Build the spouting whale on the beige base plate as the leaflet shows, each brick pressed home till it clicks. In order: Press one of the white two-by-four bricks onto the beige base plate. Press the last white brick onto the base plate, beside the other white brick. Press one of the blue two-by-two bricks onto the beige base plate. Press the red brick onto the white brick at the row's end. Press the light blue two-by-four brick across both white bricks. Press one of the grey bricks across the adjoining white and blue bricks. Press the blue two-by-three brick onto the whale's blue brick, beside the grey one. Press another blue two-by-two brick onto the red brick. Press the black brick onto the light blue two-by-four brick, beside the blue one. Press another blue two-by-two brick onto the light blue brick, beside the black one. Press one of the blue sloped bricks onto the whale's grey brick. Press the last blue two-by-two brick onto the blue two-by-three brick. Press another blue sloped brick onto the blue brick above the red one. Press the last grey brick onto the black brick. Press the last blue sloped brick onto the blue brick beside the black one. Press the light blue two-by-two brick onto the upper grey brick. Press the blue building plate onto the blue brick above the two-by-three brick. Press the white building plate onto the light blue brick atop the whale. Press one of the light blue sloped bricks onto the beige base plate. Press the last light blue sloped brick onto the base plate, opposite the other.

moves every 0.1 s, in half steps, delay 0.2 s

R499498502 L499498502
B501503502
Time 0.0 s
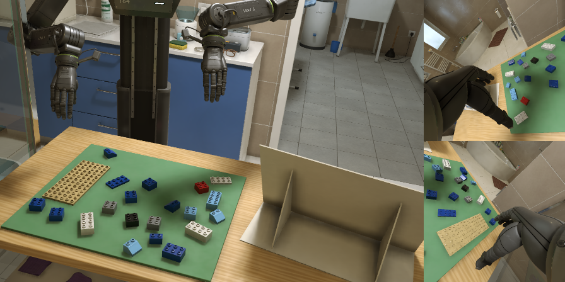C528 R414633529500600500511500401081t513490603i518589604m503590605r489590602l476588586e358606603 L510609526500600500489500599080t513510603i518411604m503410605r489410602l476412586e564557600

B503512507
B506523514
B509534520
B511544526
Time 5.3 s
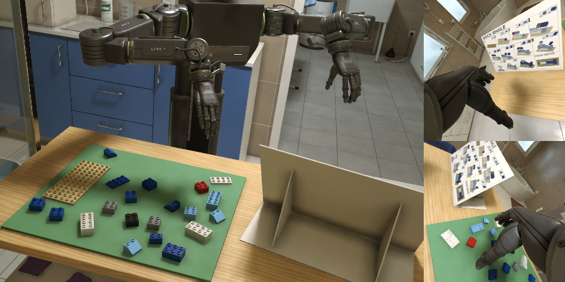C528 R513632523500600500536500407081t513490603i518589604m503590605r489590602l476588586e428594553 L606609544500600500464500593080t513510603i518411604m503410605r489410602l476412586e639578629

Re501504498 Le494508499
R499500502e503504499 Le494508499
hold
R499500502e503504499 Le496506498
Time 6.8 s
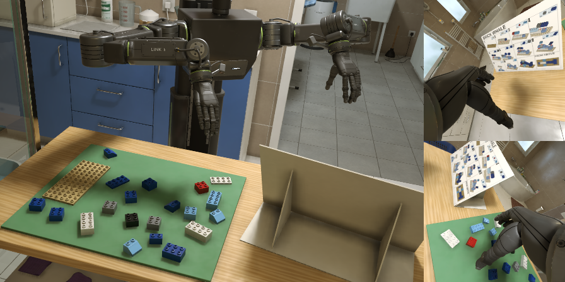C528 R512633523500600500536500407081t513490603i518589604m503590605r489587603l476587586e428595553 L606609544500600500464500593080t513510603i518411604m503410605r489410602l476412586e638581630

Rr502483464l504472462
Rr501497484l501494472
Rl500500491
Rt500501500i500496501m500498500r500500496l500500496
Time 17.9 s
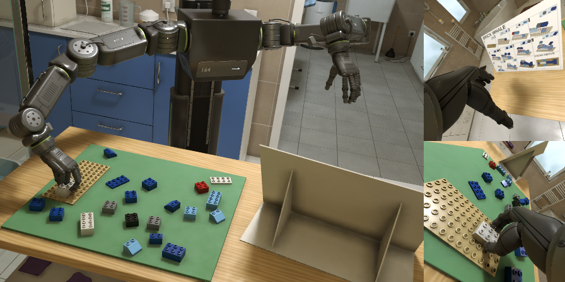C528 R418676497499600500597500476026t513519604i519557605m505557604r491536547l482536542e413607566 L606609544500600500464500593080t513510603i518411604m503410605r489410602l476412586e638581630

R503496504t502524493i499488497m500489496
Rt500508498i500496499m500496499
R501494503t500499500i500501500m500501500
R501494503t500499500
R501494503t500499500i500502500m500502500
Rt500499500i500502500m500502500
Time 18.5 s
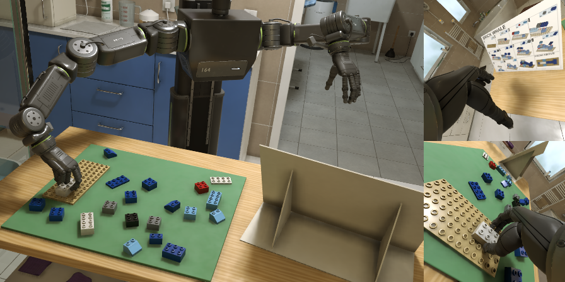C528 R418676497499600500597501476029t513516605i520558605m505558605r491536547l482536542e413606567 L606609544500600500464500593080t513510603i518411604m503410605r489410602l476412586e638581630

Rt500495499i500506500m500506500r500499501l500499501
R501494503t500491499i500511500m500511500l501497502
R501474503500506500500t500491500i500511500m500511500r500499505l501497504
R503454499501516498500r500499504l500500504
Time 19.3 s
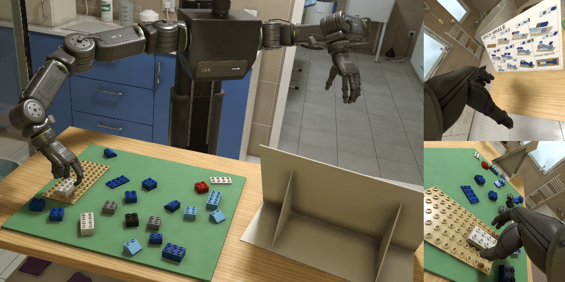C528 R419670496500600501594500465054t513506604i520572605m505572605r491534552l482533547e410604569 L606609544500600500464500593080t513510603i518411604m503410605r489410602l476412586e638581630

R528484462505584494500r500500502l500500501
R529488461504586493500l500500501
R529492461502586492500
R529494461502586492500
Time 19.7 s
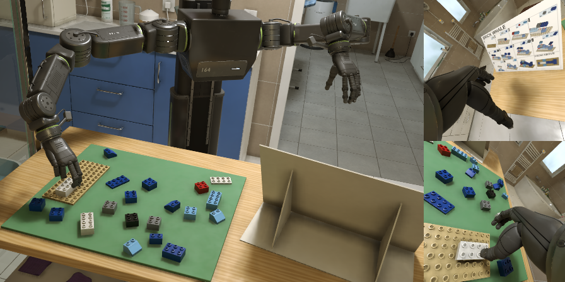C528 R422667490503600505569501428054t513506604i520572605m505572605r491533555l482532549e407602574 L606609544500600500464500593080t513510603i518411604m503410605r489410602l476412586e638581630

R529496461500586491500
R529496461500586491500e510490485
R529496461498586490500e516486477 Le500496500
R529498461497586492500
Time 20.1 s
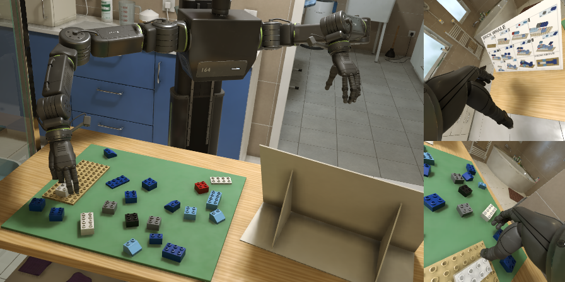C528 R427666484509600504529501404053t513506604i520572605m505572605r491533555l482532550e406601575 L606609544500600500464500593080t513510603i518411604m503410605r489410602l476412586e638581630

R529498461497586492500
R529496461496586494500
R529496461495586493500
R529498461494586495500
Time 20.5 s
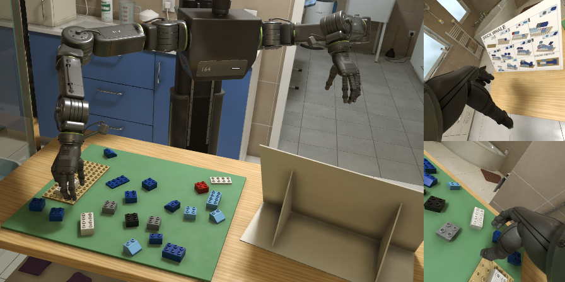C528 R431666477515599499482501402053t513506604i520572605m505572605r491533555l482532550e409599571 L606609544500600500464500593080t513510603i518411604m503410605r489410602l476412586e638580630

R528500462494586495500e563496437 Le497500496
R529502463493588496500
R529502463493588496500
R529508465492586498500
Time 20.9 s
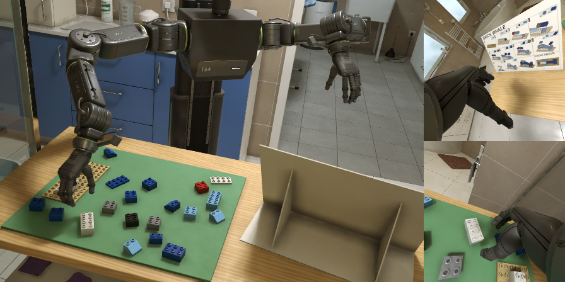C528 R435666471517598490445501417053t513506604i520572605m505572605r491533555l482532550e416599563 L606609544500600500464500593080t513510603i518411604m503410605r489410602l476412586e638580630

R525516472492582498500
R521522479494576499500
R514518489496554500500
R508512497
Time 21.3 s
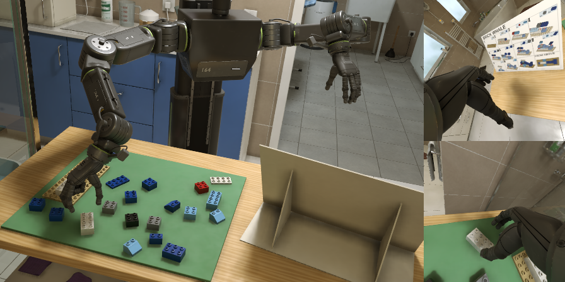C528 R440668464511597478411500455053t513506604i520572605m505572605r491533555l482532550e428600553 L606609544500600500464500593080t513510603i518411604m503410605r489410602l476412586e638580630

R504504502499514502500
hold
hold
hold
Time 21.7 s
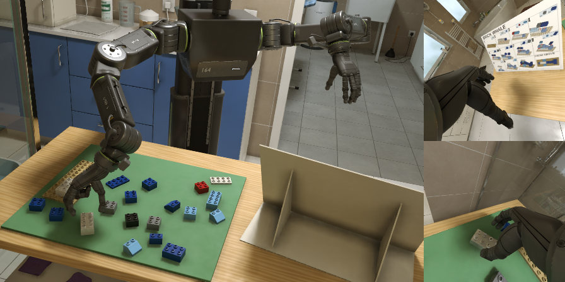C528 R441670463507597475404500472053t513506604i520572605m505572605r491533555l482532550e436602549 L606609544500600500464500593080t513510603i518411604m503410605r489410602l476412586e638580630

hold
hold
R496510503t500505500i500495500m500495500
R496522503
R497538501t500505500i500495500
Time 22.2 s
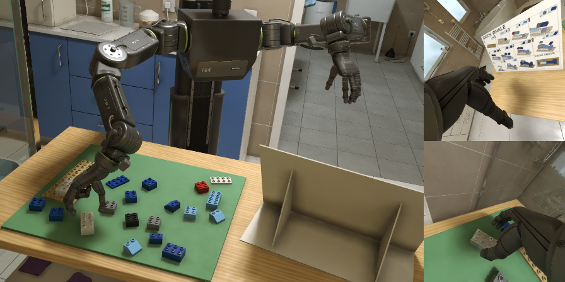C528 R441670463507597475404500473053t513506604i520572605m505572605r491533555l482532550e437603548 L606609544500600500464500593080t513510603i518411604m503410605r489410602l476412586e638580630

R499546502t500505500i500495500m500496500e523518494
R499536502t500504500i500495500m500496500e518518496
Rt500504500i500495500m500496500e513510496
Rt500504500i500495500m500496500
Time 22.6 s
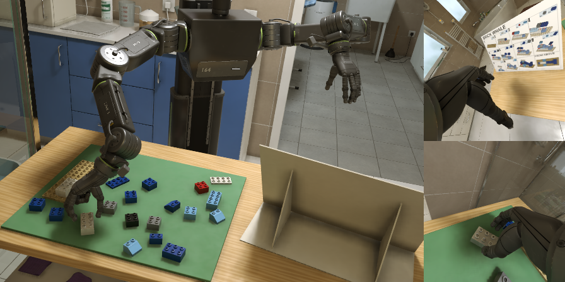C528 R440675463507597475404500473042t513512604i520566605m505566605r491533555l482532550e439605548 L606609544500600500464500593080t513510603i518411604m503410605r489410602l476412586e638580630

Rt500504500i500495500m500496500
Rt500504500i500495500m500496500
Rt500504500i500495500m500496500
Rt500499500i500501500m500496501
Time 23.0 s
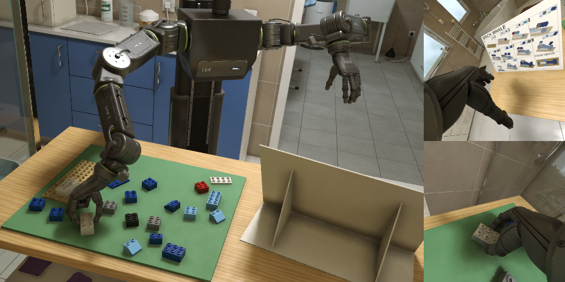C528 R440678463507597475404500473032t513516604i520560605m505561605r491533555l482532550e440606548 L606609544500600500464500593080t513510603i518411604m503410605r489410602l476412586e638580630

Rt500506499i500497499m500499500
R501496503t501518496i499491498m500494498r500501498l500501499
R501494503t503529491i498485496m500489495r500500497l501500498
R501492503t503531489i498484495m499486494l501500498
R501490503500498500500t503531488i498482494m499485493r500500498l501500498
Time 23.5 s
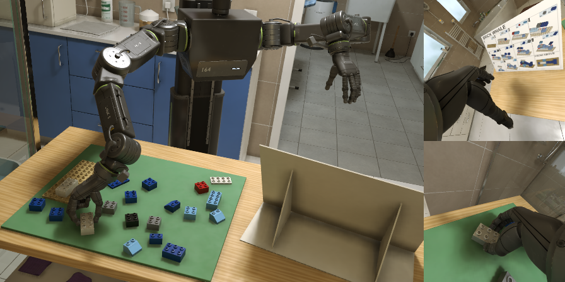C528 R440678463507597475404500473028t513518604i520558605m505559605r491534555l482533550e440606548 L606609544500600500464500593080t513510603i518411604m503410605r489410602l476412586e638580630

R499476506500486500500m499485494r500500498l501500498
R495460511500472500500r500500498
R487454527500452500500r500500498l500500498
R481456542500434500500
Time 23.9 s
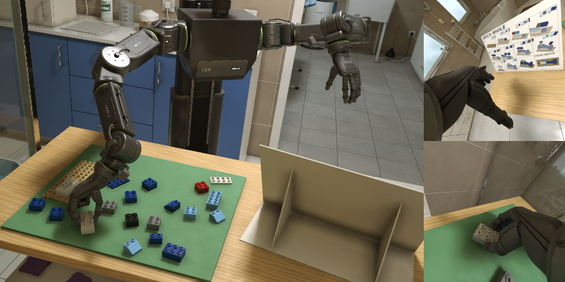C528 R441676463507597476404499471026t513520604i520558605m505558605r492534552l483533547e439605548 L606609544500600500464500593080t513510603i518411604m503410605r489410602l476412586e638580630

R479464556501422498500r500500498l500500498
R478472563499416497500
R477478564499414497500
R476482566498414499500
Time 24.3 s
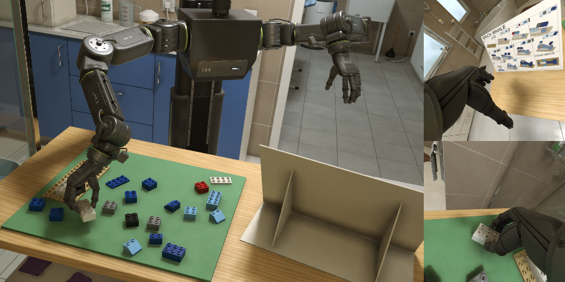C528 R438670468514597479418499443026t512520604i520558605m505558605r492533550l482533545e424600556 L606609544500600500464500593080t513510603i518411604m503410605r489410602l476412586e638580630

R476484566498412499500
R474484565498412499500r500501499l500501499
R474482565499412497500
R474482565499414497500
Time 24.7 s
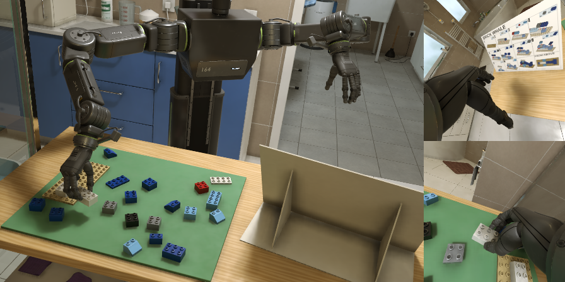C528 R435667478522597488452500412026t512520604i520558605m505558605r492533549l482533544e409600570 L606609544500600500464500593080t513510603i518411604m503410605r489410602l476412586e638580630

R475484564498414499500
R475486564498414499500
R475486564499414497500t504531488r500501499l500501500
R477486564497412496500
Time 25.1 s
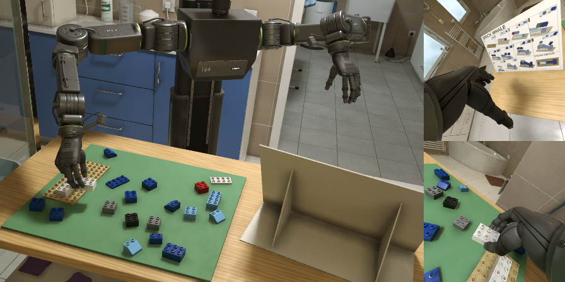C528 R432665487525597499492501400026t512520604i520558605m505558605r492534548l482534543e402600581 L606609544500600500464500593080t513510603i518411604m503410605r489410602l476412586e638580630

R479490564497412496500
R481496564497412496500
R481504564499412497500r499501500
R480512562501412498500
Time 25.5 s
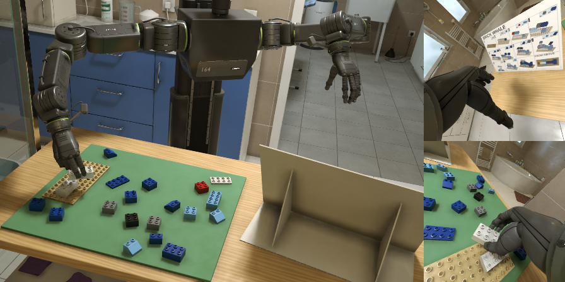C528 R427664499522597511543501410026t513520605i520558605m505558605r492535547l482535543e400601585 L606609544500600500464500593080t513510603i518411604m503410605r489410602l476412586e638580630

R483524556501412498500
R488536547501416498500e534502441 Le497500496
R492544534501428498500e540506437
R495542520500444500500e539510439
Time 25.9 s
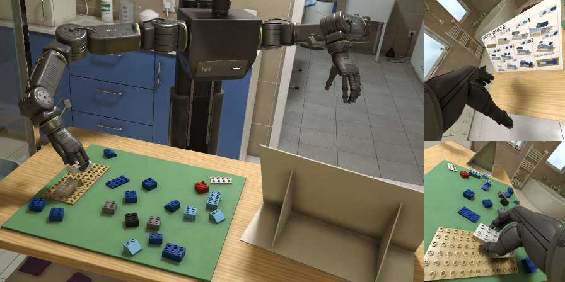C528 R424666509515597520580500440026t513520605i520558605m505558605r491536547l482535543e402601582 L606609544500600500464500593080t513510603i518411604m503410605r489410602l476412586e638580630

R497530510500464500500e530512457
hold
R503506504
hold
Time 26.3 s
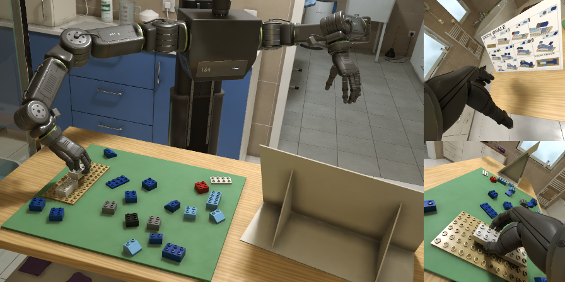C528 R422673513508597524595500470026t513520605i520558605m505558605r491536547l482535543e407602574 L606609544500600500464500593080t513510603i518411604m503410605r489410602l476412586e638580630

hold
R501498503
hold
R499500497502502501500
R502502492504504500500
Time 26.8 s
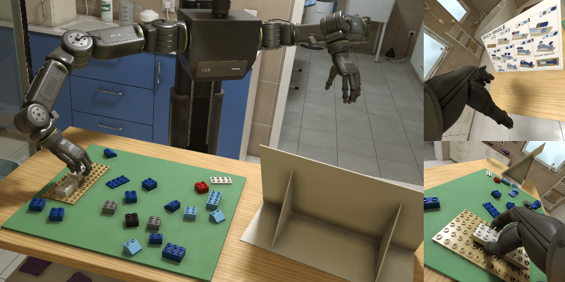C528 R422674513507597524596499473026t513520605i520558605m505558605r491536547l482535543e408603572 L606609544500600500464500593080t513510603i518411604m503410605r489410602l476412586e638580630

R502504492
R502506496504502502500
R500506500
R501506503
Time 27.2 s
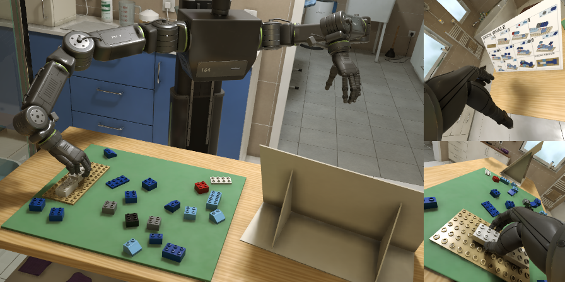C528 R422674512508596526596500472026t513520605i520558605m505558605r491536547l482535543e409603571 L606609544500600500464500593080t513510603i518411604m503410605r489410602l476412586e638580630

R501512503
R501518503
R501526503
R501530503
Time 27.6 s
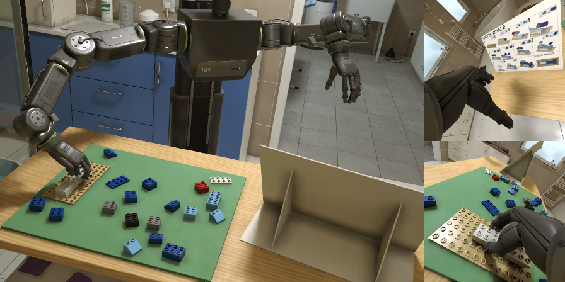C528 R422675512507596527596501471026t513520605i520557605m505558605r491536547l482535543e410604570 L606609545500600500464500593080t513510603i518411604m503410605r489410602l476412586e638580630

R499530502
R498524504
R498506504
R498494504
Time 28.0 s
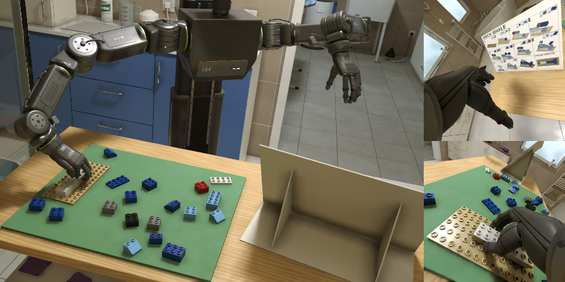C528 R422677512507596527596501471026t513519605i520556605m505557604r491536547l482535543e411605568 L606609545500600500464500593080t513510603i518411604m503410605r489410602l476412586e638580630

R498492504
hold
hold
hold
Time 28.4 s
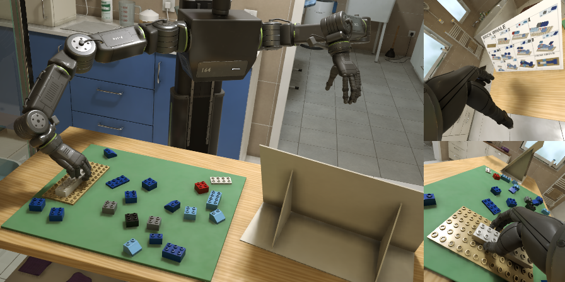C528 R422677512507596527596501471026t513519605i520557605m505557604r491536547l482535543e411605569 L606609544500600500464500593080t513510603i518411604m503410605r489410602l476412586e638580630

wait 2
Rt502525492i498488496m500490496
R501496503t501509498i499496499m500496499
R501494503t500499500i500501500m500501500
Rt500499500m500501500
Rt500499500i500502500m500502500
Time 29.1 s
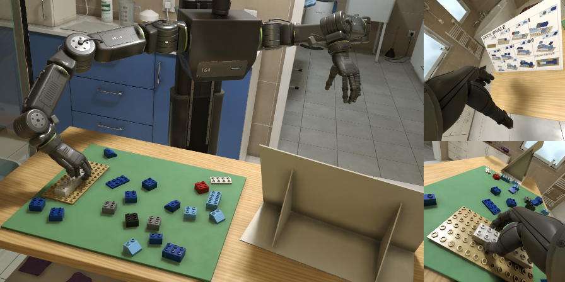C528 R422677512507596527596501471027t513518605i520557605m505557604r491536547l482535543e410604569 L606609544500600500464500593080t513510603i518411604m503410605r489410602l476412586e638580630

Rt500499500i500502500m500502500
Rt500494499i500506500m500505500r500499501l500500501
R502492501t500490499i500511500m500511500r500499504l500499503
R500472500498504499500t500490500i500511500m500512501r500499503l500499502
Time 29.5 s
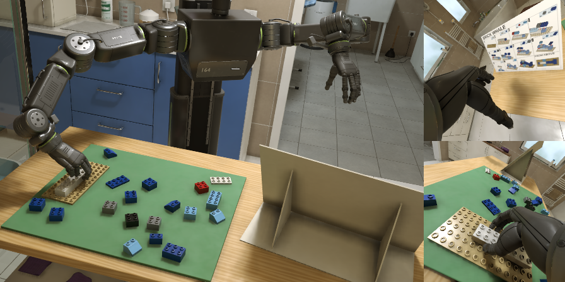C528 R422676512507596527596501471032t513516605i520559605m505560604r491536547l482535543e410604570 L606609544500600500464500593080t513510603i518411604m503410605r489410602l476412586e638580630

R497450496497514501500t500495500m500508500r500499506l501499504
R488442479492534503500m500503500
R476448459488554505500l501499503
R468464439486570506500r500500502
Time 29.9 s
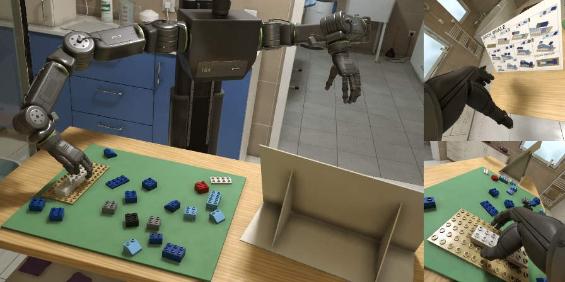C528 R422674511507596526595501470052t513506604i520570605m505571605r491534550l481534546e409603571 L606609544500600500464500593080t513510603i518411604m503410605r489410602l476412586e638580630

R461480429485578508500l500500501
R461488422486580511500l500500501
R459492421485582513500
R459494421487582513500
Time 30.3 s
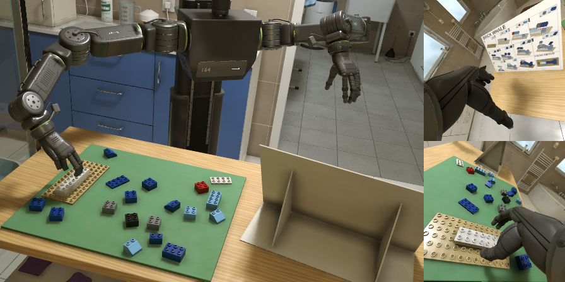C528 R418667503511598517580501440054t513506604i520572605m505572605r491534555l482533549e405601576 L606609544500600500464500593080t513510603i518411604m503410605r489410602l476412586e638580630

R459496421487582516500
R461500420489580517500
R465506422491578518500
R471514437492568516500
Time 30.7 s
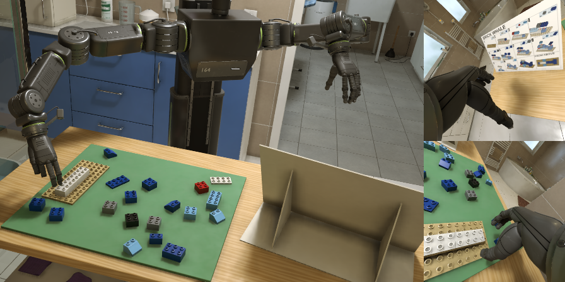C528 R411666490509599507546502411054t513506604i520572605m505572605r491534555l482533550e405601577 L606609544500600500464500593080t513510603i518411604m503410605r489410602l476412586e638580630

R480520454493554514500
R488516474496536509500
hold
R499504497498508504500
